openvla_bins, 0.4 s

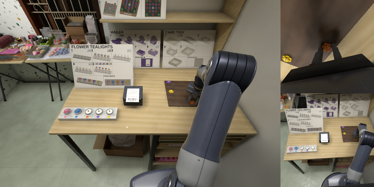R 334 51 808, 1 71 71, 76 45 -46, 32. Base. Head -6 45. Camera 632, 0 -71 -71

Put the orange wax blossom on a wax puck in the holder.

124 122 119 128 128 128 67 128 128 128 128 128
